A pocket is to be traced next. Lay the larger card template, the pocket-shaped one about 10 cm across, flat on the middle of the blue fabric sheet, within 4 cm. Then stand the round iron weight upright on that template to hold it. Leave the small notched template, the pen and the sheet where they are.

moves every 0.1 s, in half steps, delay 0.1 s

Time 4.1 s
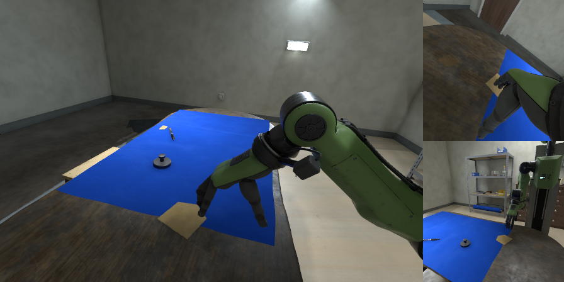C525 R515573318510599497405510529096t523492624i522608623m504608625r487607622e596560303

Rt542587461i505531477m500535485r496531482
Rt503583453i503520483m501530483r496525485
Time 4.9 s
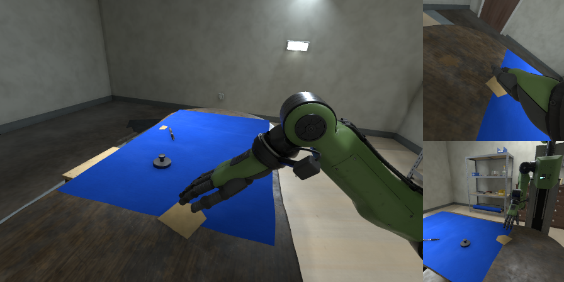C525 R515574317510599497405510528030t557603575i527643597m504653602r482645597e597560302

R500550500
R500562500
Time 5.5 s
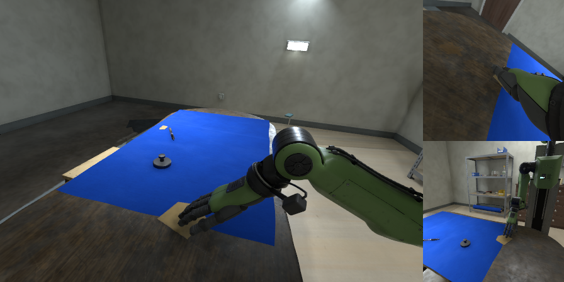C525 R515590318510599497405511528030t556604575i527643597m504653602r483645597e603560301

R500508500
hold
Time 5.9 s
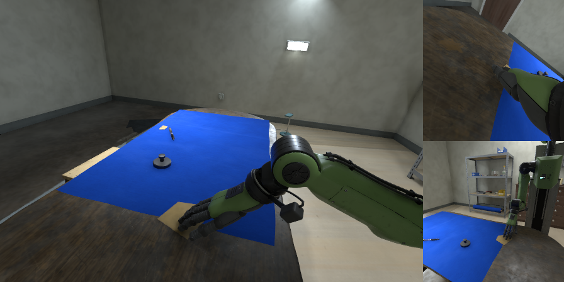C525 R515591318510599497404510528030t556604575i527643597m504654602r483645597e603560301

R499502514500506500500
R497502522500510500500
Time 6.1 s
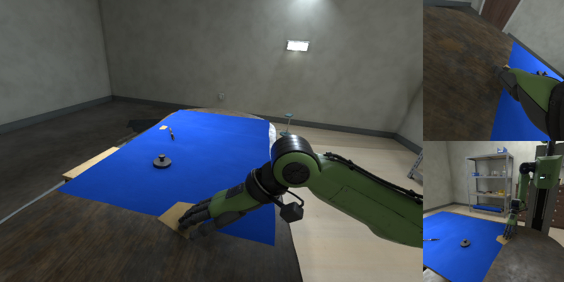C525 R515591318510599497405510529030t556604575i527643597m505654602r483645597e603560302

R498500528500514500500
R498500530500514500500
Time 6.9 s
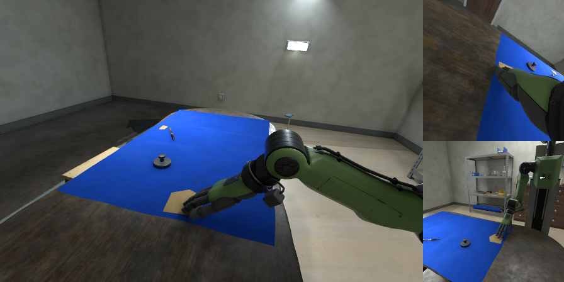C525 R515591327509599495410510542030t556604575i527643597m505653602r483645597e603559309

hold
R498500506500502498500
R499500512500506498500
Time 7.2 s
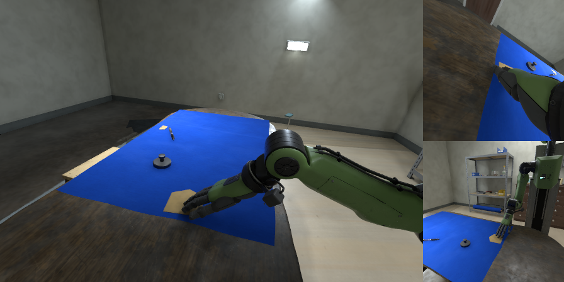C525 R515591327509599495410510542030t556604575i527643597m504653602r483645597e603559310

R497500520500510500500
R498500530500514500500
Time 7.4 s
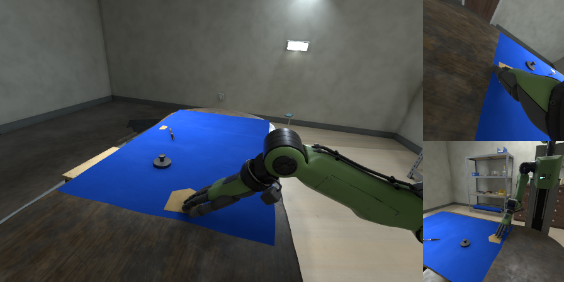C525 R514591329509599495411510545030t556604575i527643597m504653602r483645597e602559312

R495500538500518500500
R493500545500520500500
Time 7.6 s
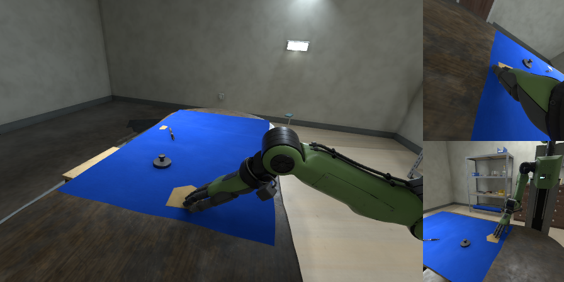C525 R514591333509599495414510550030t556604575i527643597m504653602r483645597e602558315

R493500547500522500500
R493500549500522500500
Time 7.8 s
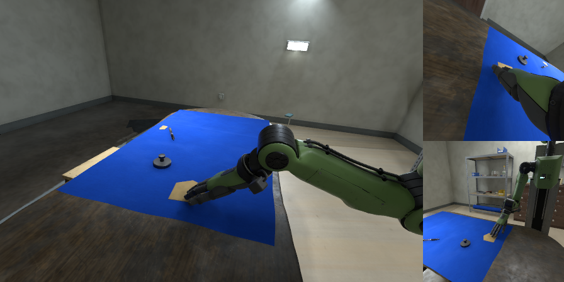C525 R513591338508599494418510557030t556604575i527643597m504653602r483645597e600558319

R491500551500522500500
R491500549500522500500
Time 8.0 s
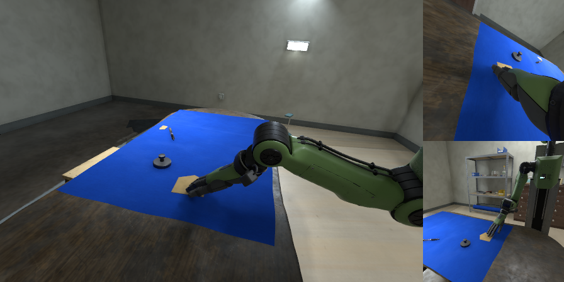C525 R512591343508599493424510564030t556604575i527643597m504653602r483645597e599557323

R491500549500522500500
R489500549500522500500
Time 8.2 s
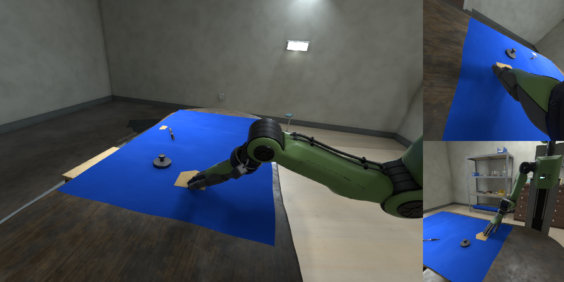C525 R511591348507599493429510570030t556604575i527643597m504653602r483645597e597556326

R489500549500522500500
R491500547500520498500
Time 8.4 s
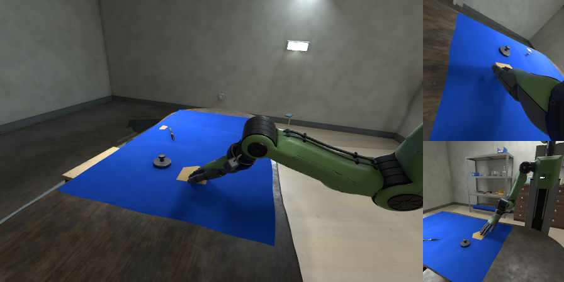C525 R510591353506599492436510576030t556604575i527643597m504653602r483645597e595554329

R493500541500516498500m500501500
R494500532500514500500
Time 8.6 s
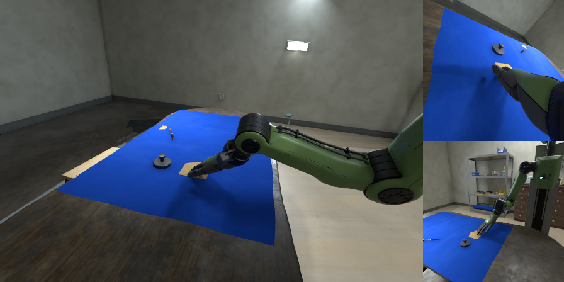C525 R509591358506599491441511580030t556604575i527643597m504653602r483645597e592553332

R493500522500510500500
R497500514500506500500m500499501
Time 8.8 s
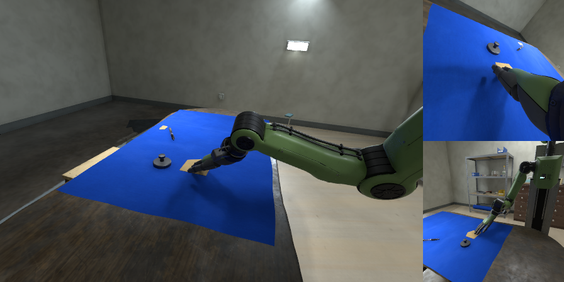C525 R508591361506599491445511583030t556604575i527643597m504654601r483645597e591553333

R499500508m500498503
hold
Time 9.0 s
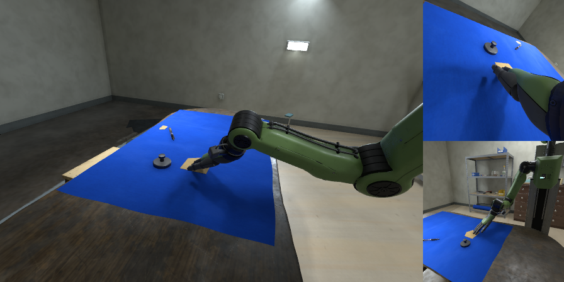C525 R508591363506599491447510584030t556604575i527643597m504654602r483645597e591553334

R500500500m500499501
Rm500498501
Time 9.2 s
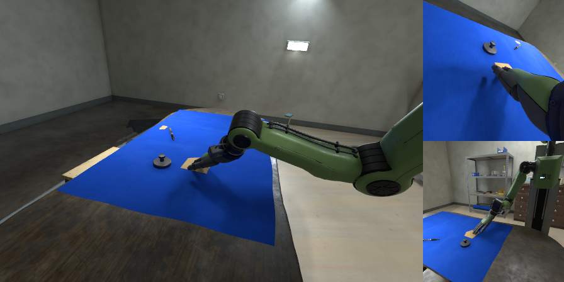C525 R507591363505599491447510584030t556604575i527643597m504653603r483645597e591552334

hold
Rm500500499
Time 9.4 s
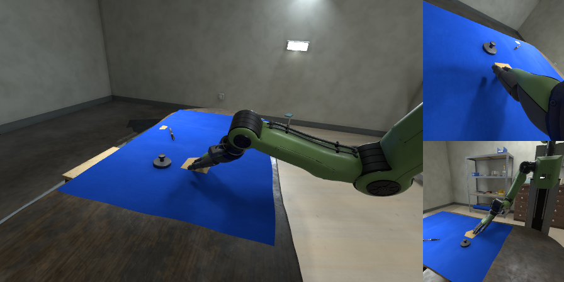C525 R508591363505599491447510584029t556604575i527643597m504652603r483645597e591552334

Rm501500500
Rm500499501
Rm500501500
Rm500499501
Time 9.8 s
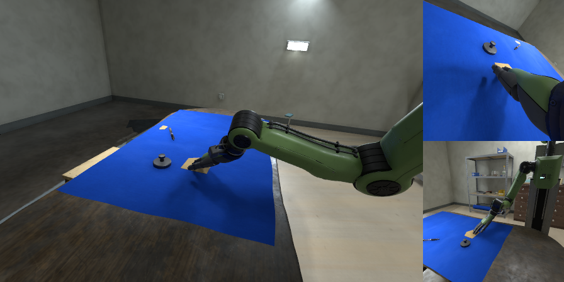C525 R508591363506599491447510584030t556604575i527643597m505654602r483645597e591552334

Rm500500501
hold
R498500502500502500500
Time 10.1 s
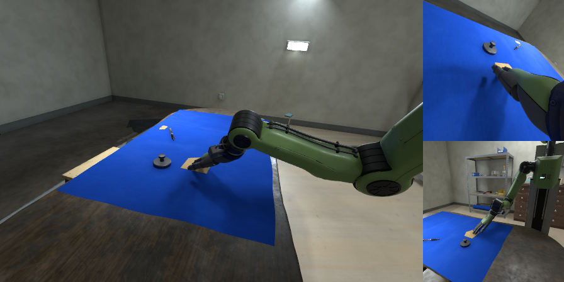C525 R508591363506599491447510584030t556604575i527643597m505654602r483645597e591552334

R497500508500504500500m499500500
R495502520500508500500
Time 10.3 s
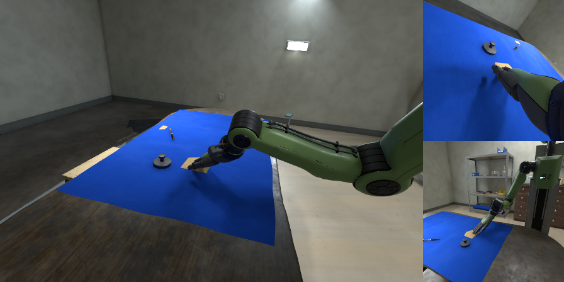C525 R507591364505599491448510585030t556604575i527643597m505654602r483645597e590552334

R492502531500514500500
R489500543500518500500
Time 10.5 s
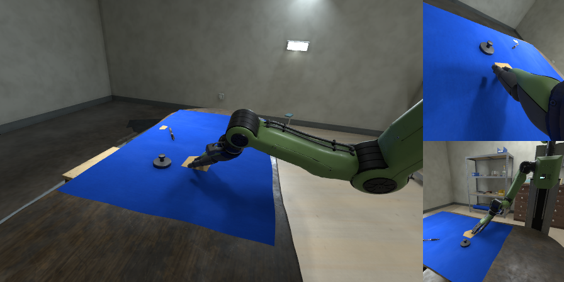C525 R506592367505599491452510587030t556604575i527643597m504654602r483645597e589551336

R485500553500522500500
R484500563500524500500
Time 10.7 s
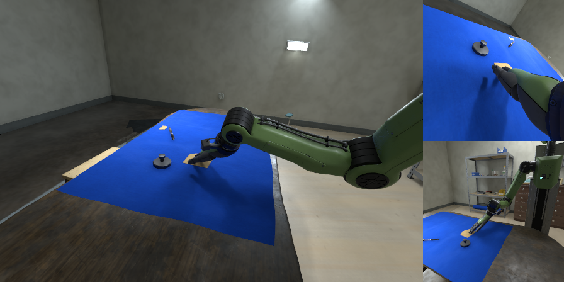C525 R505591373504599490459510591030t556604575i527643597m504654602r483645597e585550338

R485500569500524500500m500499499
R485500569500522500500
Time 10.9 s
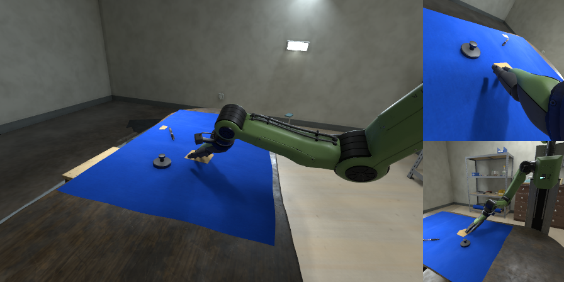C525 R503592381503599490468510594030t556604575i527643597m504654602r483645597e581547341

R487500571500522500500m501499499
R489502571500520500500m500501497
